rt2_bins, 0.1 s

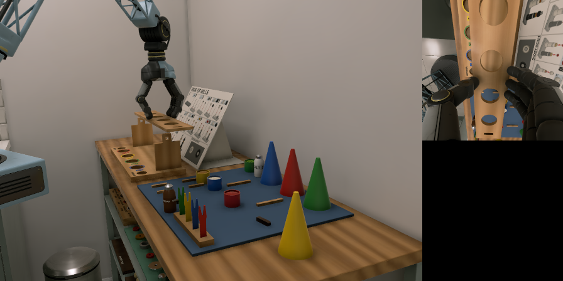R 711 55 214, 0 -1 -100, 86 -51 0, 56, tips 0 -41 176, 30 38 178, 0 38 178, -30 39 178. Base. Camera -261 -901 411, 78 59 -22, 60 -80 -4

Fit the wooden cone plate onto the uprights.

0 138 148 127 128 128 128 186 128 128 128 128 128 128 128 128 128 128 128 128 128 128 128
